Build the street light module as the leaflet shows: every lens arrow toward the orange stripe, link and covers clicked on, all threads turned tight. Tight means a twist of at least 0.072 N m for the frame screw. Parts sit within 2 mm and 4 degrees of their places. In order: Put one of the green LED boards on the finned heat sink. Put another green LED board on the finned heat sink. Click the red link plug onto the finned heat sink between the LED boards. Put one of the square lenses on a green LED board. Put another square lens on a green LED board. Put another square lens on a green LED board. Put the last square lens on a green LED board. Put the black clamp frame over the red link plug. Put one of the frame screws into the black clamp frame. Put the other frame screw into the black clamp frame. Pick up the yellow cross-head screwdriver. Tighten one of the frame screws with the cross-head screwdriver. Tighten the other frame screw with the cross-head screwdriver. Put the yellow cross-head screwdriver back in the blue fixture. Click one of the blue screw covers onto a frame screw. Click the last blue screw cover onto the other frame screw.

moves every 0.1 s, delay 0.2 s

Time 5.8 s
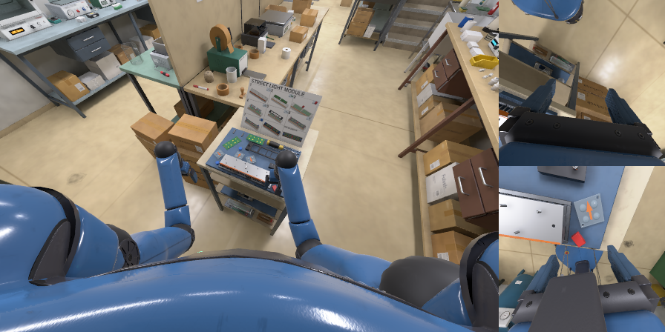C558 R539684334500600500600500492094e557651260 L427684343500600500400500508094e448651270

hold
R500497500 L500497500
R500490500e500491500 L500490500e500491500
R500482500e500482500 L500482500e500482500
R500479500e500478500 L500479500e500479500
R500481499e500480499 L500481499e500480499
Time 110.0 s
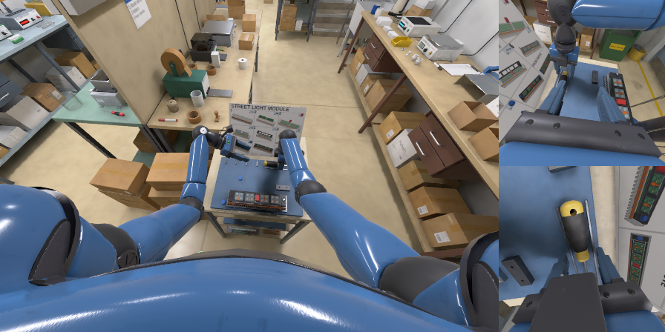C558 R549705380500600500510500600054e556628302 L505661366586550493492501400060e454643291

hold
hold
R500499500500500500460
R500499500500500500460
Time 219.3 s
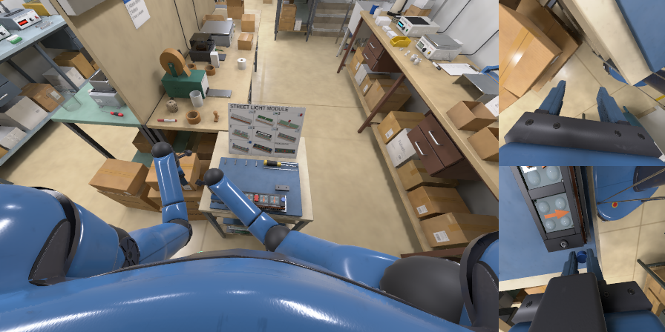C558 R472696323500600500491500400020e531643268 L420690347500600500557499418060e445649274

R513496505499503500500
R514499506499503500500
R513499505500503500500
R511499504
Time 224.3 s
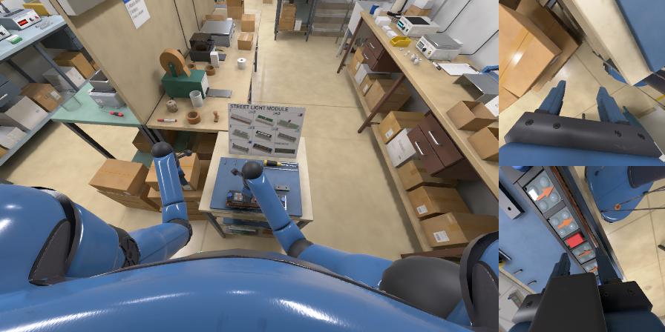C558 R511689325499600500455500411057e550651258 L420690347500600500557499418060e445649274

R567500494500520499500
R568500494500520499500
R568500493500519499500
R568500493500519499500
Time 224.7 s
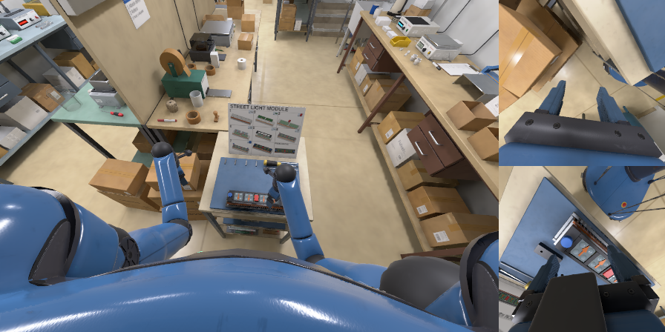C558 R541689322499600500430500428094e560653248 L420690347500600500557499418060e445649274

R568500494500519499500
R567500495500519499500
R563501495500518499500
R557501495500516499500
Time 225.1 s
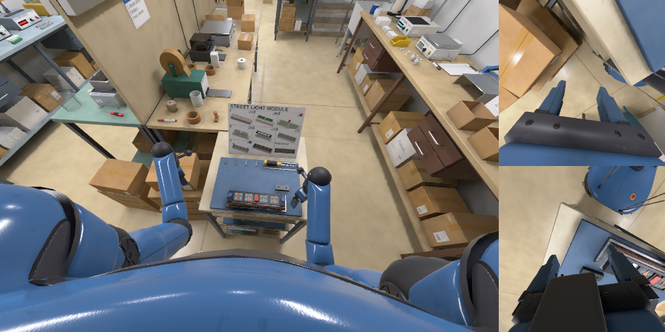C558 R571689320499600500412499452094e562654244 L420690347500600500557499418060e445649274

R542500496500512499500
R526501498499508499500
R513501500
R504502500500501499500
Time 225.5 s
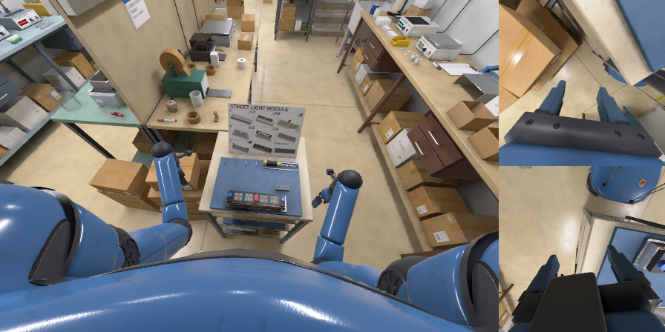C558 R595690318499600501403499474094e565653247 L420690347500600500557499418060e445649274

hold
hold
hold
hold
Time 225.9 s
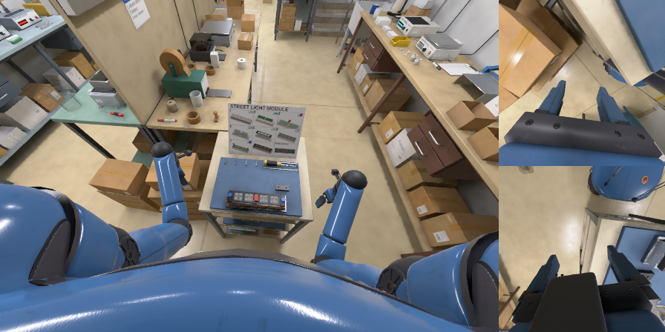C558 R598690318500600500403500477094e566653248 L420690347500600500557499418060e445649274

hold
hold
hold
hold
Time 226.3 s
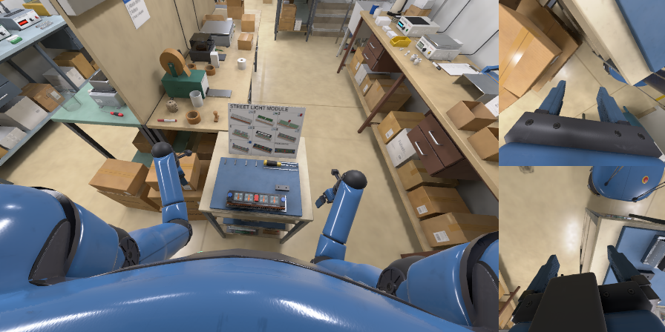C558 R598690318500600500403500477094e566653248 L420690347500600500557499418060e445649274

hold
hold
hold
hold
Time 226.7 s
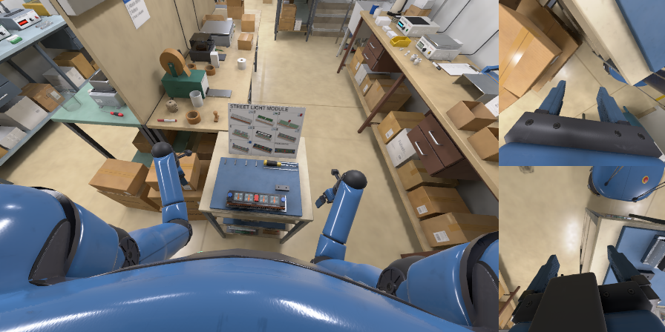C558 R598690318500600500403500477094e566653248 L420690347500600500557499418060e445649274

done
